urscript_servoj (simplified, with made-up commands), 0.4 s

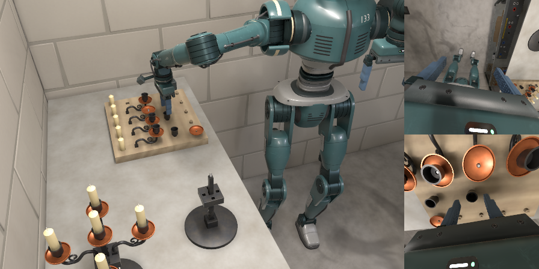R joints 102 48 108 109 91 62 -83, 9 -599 950, 0 0 -100, -96 -29 0, 54. L joints 117 12 -89 85 -64 99 -105, 417 -3 1257, 0 0 -100, 0 -100 0, 110. Torso joints 493. Base. Camera 1214 -563 1780, -77 7 -63, 10 99 -2
right: servoj([1.7823, 0.8402, 1.8933, 1.8994, 1.5930, 1.0743, -1.4502])
right: rq_move(130)
left: servoj([2.0462, 0.2180, -1.5461, 1.4830, -1.1152, 1.7300, -1.8319])
left: rq_move(0)
set_torso([0.493])
set_base([0.000, 0.000, 0.0000])

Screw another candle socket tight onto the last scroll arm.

right: servoj([1.7218, 0.8850, 2.0256, 1.8516, 1.6463, 0.9871, -1.4650])
right: rq_move(162)
left: servoj([2.0439, 0.2183, -1.5477, 1.4856, -1.1170, 1.7273, -1.8310])
set_torso([0.494])
set_base([0.000, 0.000, -0.0001])
